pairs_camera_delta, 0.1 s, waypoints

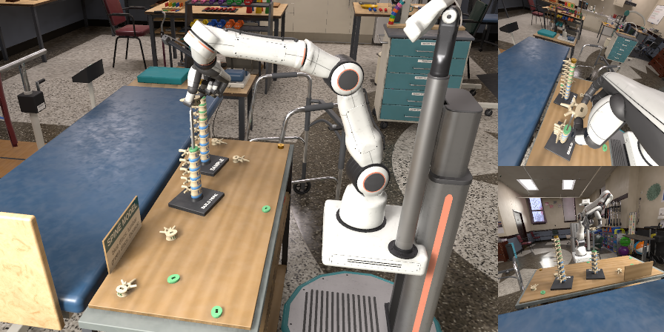R -174 -204 1447, -32 77 54, 37 -43 82, 21, tips 24 37 155, 24 96 156, 9 64 89, -14 61 79, -31 59 72. Base. Camera 903, 0 -88 -48

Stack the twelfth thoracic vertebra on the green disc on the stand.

position x=-16 y=+8 z=+9 rotation rx=+0.2 ry=-0.8 rz=+0.2 grip=-15 thumb thumb_x=+0 thumb_y=+6 thumb_z=-2 index index_x=+1 index_y=-5 index_z=-2 middle middle_x=+0 middle_y=+0 middle_z=+0 ring ring_x=+0 ring_y=+0 ring_z=+0 little little_x=+1 little_y=+0 little_z=+0 | base forward=+0 left=+0 turn_left=+0.0
